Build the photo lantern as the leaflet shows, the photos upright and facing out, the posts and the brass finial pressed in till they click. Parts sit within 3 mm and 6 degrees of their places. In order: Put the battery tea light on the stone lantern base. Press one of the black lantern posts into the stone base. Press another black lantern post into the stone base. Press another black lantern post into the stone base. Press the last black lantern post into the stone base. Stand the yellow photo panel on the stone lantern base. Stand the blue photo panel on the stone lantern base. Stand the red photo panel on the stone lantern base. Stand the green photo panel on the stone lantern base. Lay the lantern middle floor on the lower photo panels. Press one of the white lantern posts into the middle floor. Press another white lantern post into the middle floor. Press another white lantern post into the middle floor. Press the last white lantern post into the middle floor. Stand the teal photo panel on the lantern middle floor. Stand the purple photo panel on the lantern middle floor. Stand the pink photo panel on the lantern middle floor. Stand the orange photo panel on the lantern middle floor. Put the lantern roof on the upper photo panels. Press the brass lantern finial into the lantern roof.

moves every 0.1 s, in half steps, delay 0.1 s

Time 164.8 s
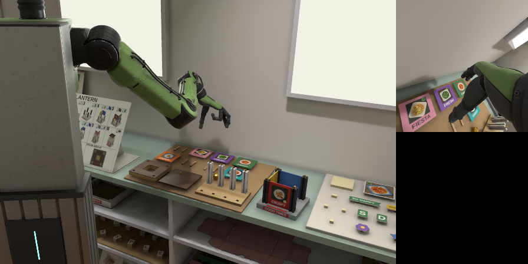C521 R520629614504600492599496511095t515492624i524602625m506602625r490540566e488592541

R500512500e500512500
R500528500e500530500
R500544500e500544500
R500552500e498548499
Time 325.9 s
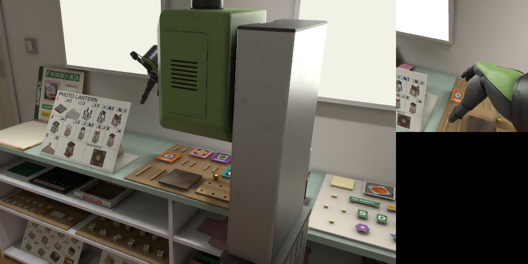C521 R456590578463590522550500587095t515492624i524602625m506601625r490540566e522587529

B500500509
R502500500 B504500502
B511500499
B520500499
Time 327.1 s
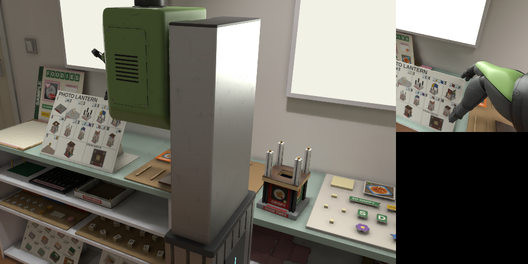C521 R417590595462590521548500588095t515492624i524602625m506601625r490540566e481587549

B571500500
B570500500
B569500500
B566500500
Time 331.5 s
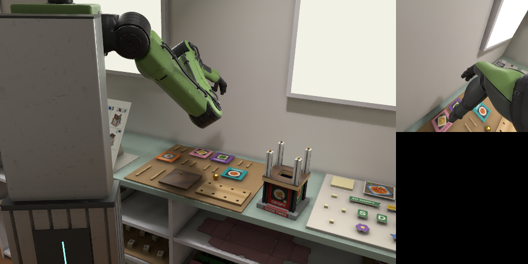C521 R514592609499590543600500504095t515492624i524602625m506601625r490540566e509587526

R527568450496522502500
R533586438496526502500
R536596430496528502500
R537596428496530502500
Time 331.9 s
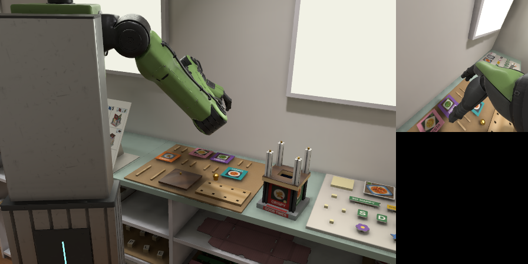C521 R521609596505591540599501486095t515492624i524602625m506601625r490540566e513588512

R536596427496530502500
R534598426496530502500
R534598426496528502500
R533598428498528503500
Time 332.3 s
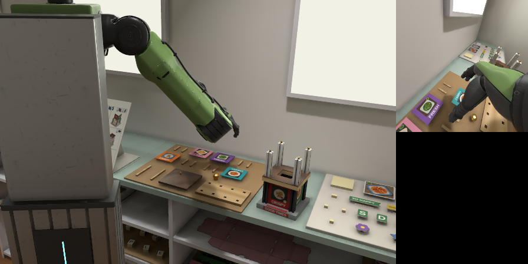C521 R529630580512592536593502465095t515492624i524602625m506601625r490540566e515589500

R531598431498526503500
R529594437496524505500
R520578455494518505500
R510558475491510506500
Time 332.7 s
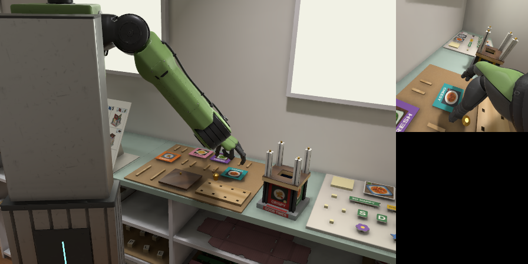C521 R536650567514594532586504449095t515492624i524602625m506601625r490540566e512591493

R504530491
R500510497
hold
hold
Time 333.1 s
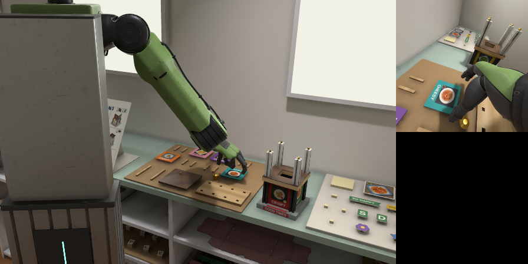C521 R536654566513595529585504448095t515492624i524602625m506601625r490540566e511592493

hold
hold
R500518503490500503500
R502538504481500509500
R501542506479500509500
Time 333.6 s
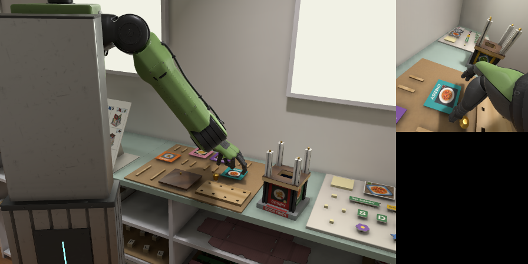C521 R536657566512596525585503447095t515492624i524602625m506601625r490540566e508594497

R500536503481500509500
R502528501488500506500
R500520500491500506500
R500510500
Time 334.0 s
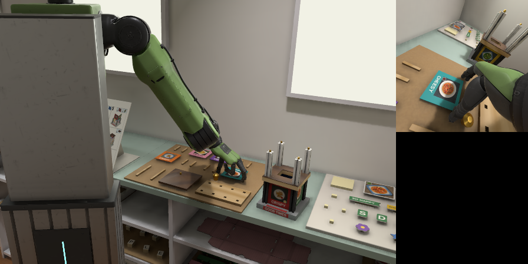C521 R536664566506599514585502447095t515492624i524602625m506601625r490540566e505596502

hold
hold
R500502500497500500500
R500504500496500502500t500505500i500495500m500496500
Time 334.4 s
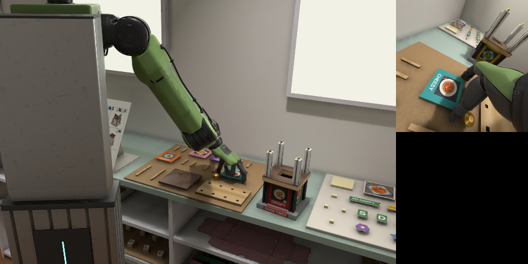C521 R536665566505599511585501447095t515492624i524602625m507601625r490540566e504596504

Rt500512500i500487500m500488500
Rt500512500m500488500
Rt500501500i500501500m499499500
Rt501504501i499500501r500501498
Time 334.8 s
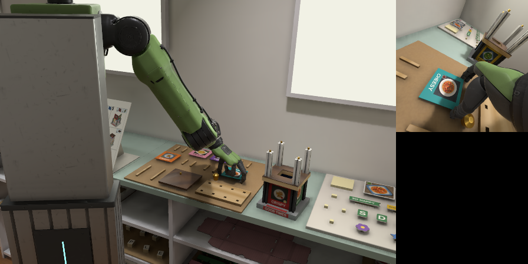C521 R536665566505599509585501447080t514498624i524595625m507592625r490540566e504597504

Rt501504502i499498502m500506501r500500497
Rt501509501i500492501m500498501
Rt500508500i500491500r500500497
Rt500507500i500492500m500496500r500500497
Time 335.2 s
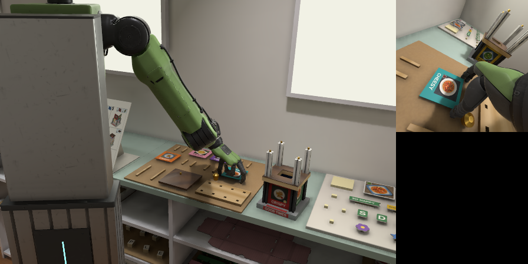C521 R536665566505599509585501447081t515499625i524596626m506595625r490540563e504597504

R499502502i499494500m500497500
R499494502507500498500r500501498
R499480502511498495500m500499500
R502456504508488493500m500498500
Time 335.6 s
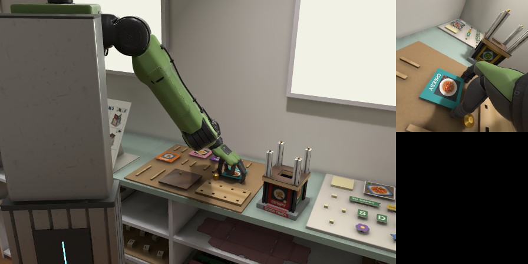C521 R536664566506599512585501447080t515499624i524596625m506593625r490541560e505596502

R506438509498474493500
R509428519484460495500
R513428527472452497500
R516428529466448495500
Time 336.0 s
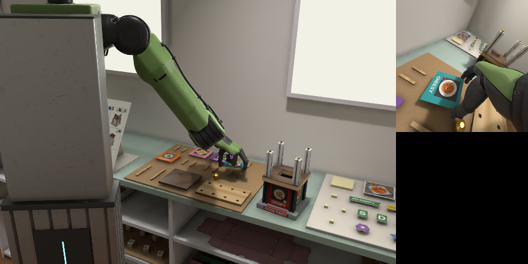C521 R538650569508599508594495468079t514499624i524596625m506591625r490541559e512591500

R518426530466446495500
R518424530466446495500
R519422531466446492500
R521418533468444489500
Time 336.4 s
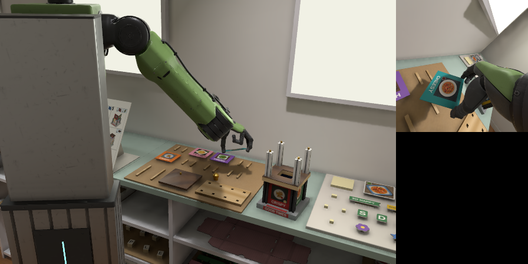C521 R542635574513598486599488509079t514499624i524596625m506591625r490541559e518586505

R521414533469444485500
R521410535470444483500
R523404536473446480500
R523402536476448475500
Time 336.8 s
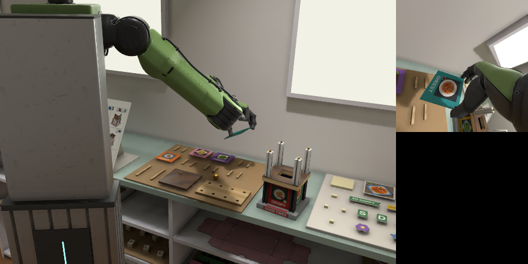C521 R547615581533591474585484551079t514499624i524596625m506591625r490541559e525577508

R523402536477450474500
R518418530482460477500
R512440521489472482500
R506468512494486488500
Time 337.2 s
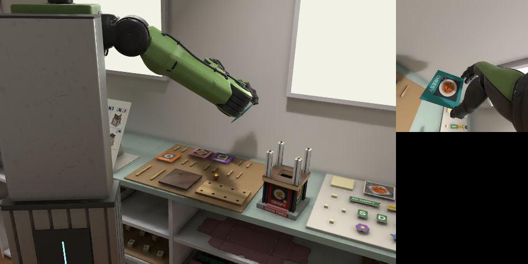C521 R552598588555580475562480576079t514499624i524596625m506591625r490541559e529570509

R502488504498496496500
Rt502506501
hold
R500502500500500500500 B500500499
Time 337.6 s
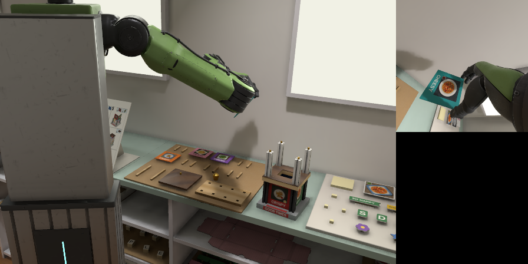C521 R553593590560577477556480580079t515499624i524596625m506591625r490541559e531568510

B500500491
B500500478
R501500498 B500500462
R502500497 B500500449
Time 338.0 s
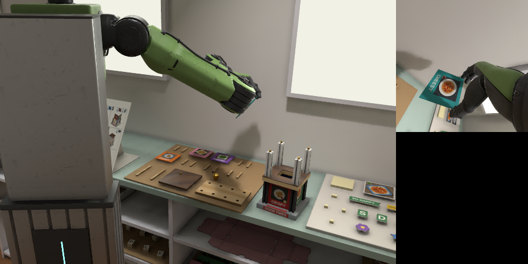C521 R558594584559577475560480578080t516499625i524596625m506591625r490541559e533568503

B500500438
R499500497t499507500 B500500431
R499498497 B500500427
B500500428
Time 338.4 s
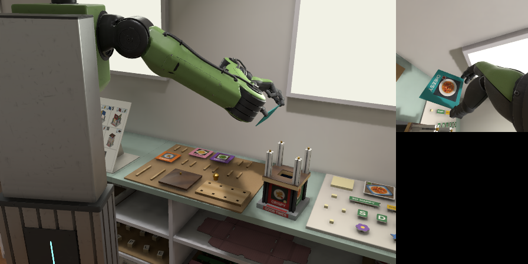C521 R576594555553577464573480565079t515499624i524596625m506591625r490541559e536568479

R500498500500500500500 B500500432
R500500500 B500500440
B500500451
R498500502 B500500465
